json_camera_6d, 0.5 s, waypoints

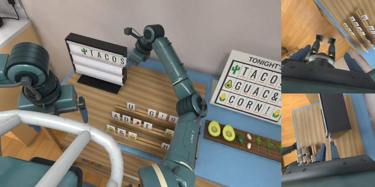R -54 -133 845, -49 41 77, 30 -74 59, 16. L -208 75 494, -6 60 80, 97 -15 19, 110. Base. Camera 832, 7 -60 -80
{"right": {"position": [-0.054, -0.133, 0.845], "rotation": [-0.817, -0.524, -0.239, 0.303, -0.745, 0.594], "gripper": 0.016}, "left": {"position": [-0.208, 0.075, 0.494], "rotation": [-0.238, -0.784, 0.573, 0.969, -0.153, 0.193], "gripper": 0.110}, "base": [0.000, 0.000, 0.000]}

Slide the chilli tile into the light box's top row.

{"right": {"position": [-0.067, -0.137, 0.847], "rotation": [-0.818, -0.523, -0.239, 0.303, -0.744, 0.595], "gripper": 0.016}, "left": {"position": [-0.208, 0.075, 0.494], "rotation": [-0.238, -0.784, 0.573, 0.969, -0.153, 0.193], "gripper": 0.110}, "base": [0.000, 0.000, 0.000]}
